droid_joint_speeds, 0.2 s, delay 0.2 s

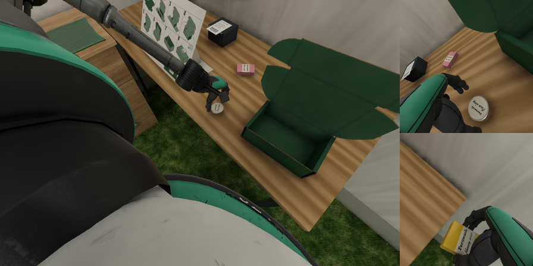R joints 33 65 -33 96 54 -53 30, 551 -374 880, 2 9 -100, 100 -9 1, 50, tips 15 11 124, 23 76 125, 6 77 125, -10 42 56, -22 42 51. L joints -57 123 25 127 24 -40 98, 426 222 838, 0 0 -100, -99 12 0, 77, tips 15 -1 124, 24 -93 125, 6 -93 125, -10 -40 66, -22 -40 59. Torso joints 277. Base. Head 35 59. Camera 93 39 1311, 35 30 -89, 57 -82 -5

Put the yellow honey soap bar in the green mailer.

[-0.57, 0.97, 0.00, 0.94, -0.30, 0.46, 1.12, 0.63, 0.000, 0.000, 0.000, 0.000, 0.000, 0.000, 0.000, 0.000, 0.000, 0.000, 0.000, 0.000, 0.000, 0.000, 0.000, -0.04, 0.07, -0.01, -0.03, -0.04, 0.00, 0.09, 0.20, 0.000, 0.000, 0.000, 0.000, 0.000, 0.000, 0.000, 0.000, 0.000, 0.000, 0.000, 0.000, 0.000, 0.000, 0.000, 0.009, 0.000, 0.000, 0.00, 0.00, 0.00]
